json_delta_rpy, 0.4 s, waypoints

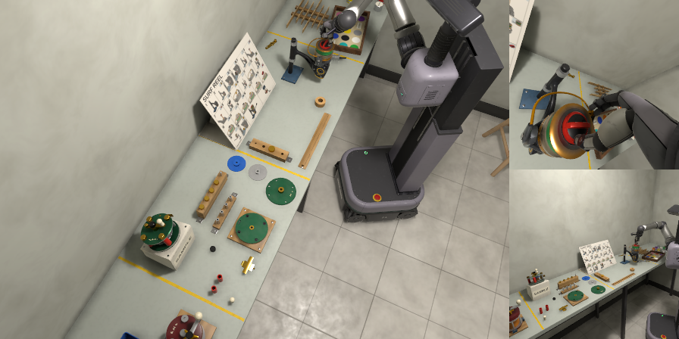R 408 -253 261, 0 0 -100, 26 -96 0, 46, tips 12 10 105, 20 69 105, 5 69 105, -8 34 56. Base. Camera 820 1085 1515, -4 -50 -87, -100 8 0

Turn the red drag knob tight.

{"arm": {"position": {"x": 11.1, "y": 4.7, "z": 0.3}, "rotation": {"roll": 0.0, "pitch": -0.1, "yaw": 0.0}, "thumb": {"thumb_x": 1.1, "thumb_y": -0.2, "thumb_z": 0.0}, "index": {"index_x": 0.1, "index_y": 0.3, "index_z": 0.0}, "middle": {"middle_x": -0.2, "middle_y": 0.3, "middle_z": 0.3}, "ring": {"ring_x": 0.0, "ring_y": 0.0, "ring_z": 0.1}}, "base": {"forward": -0.1, "left": 0.0, "turn_left": 0.0}}
